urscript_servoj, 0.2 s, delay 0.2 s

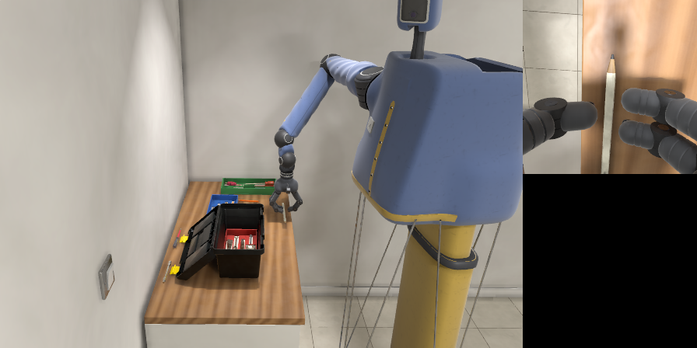R joints 72 94 -122 122 -44 -23 116, 309 -595 49, 1 0 -100, 99 -14 0, 18, tips 0 -22 159, 15 19 160, -15 19 160. Torso joints 909. Base. Camera 718 1294 1061, -14 -91 -39, -99 15 1
servoj([1.2654, 1.6360, -2.1294, 2.1300, -0.7757, -0.4014, 2.0267])
rq_move(224)
set_thumb([0.000, -0.022, 0.159])
set_index([0.015, 0.019, 0.160])
set_middle([-0.015, 0.019, 0.160])
set_torso([0.909])
set_base([0.000, 0.000, 0.0000])

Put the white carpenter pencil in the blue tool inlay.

servoj([1.2220, 1.5901, -2.1560, 2.0785, -0.6943, -0.3996, 2.0062])
rq_move(227)
set_thumb([0.000, -0.020, 0.159])
set_base([0.000, 0.000, -0.0004])
